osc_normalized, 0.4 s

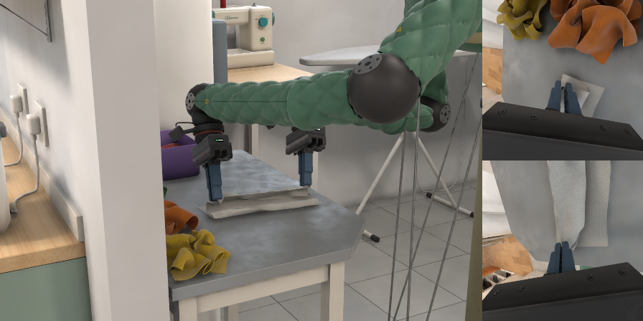R 482 46 49, 17 51 -84, 18 -86 -48, 2. L 699 73 49, 4 50 -87, 18 -86 -49, 8. Base. Camera 1019 1442 560, -25 -92 -30, -96 27 -2

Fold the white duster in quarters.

[0.008, -0.034, -0.080, 0.017, 0.011, -0.002, 1.00, 0.004, -0.035, -0.080, 0.019, 0.003, 0.002, 0.88, 0.000, 0.000, 0.000]
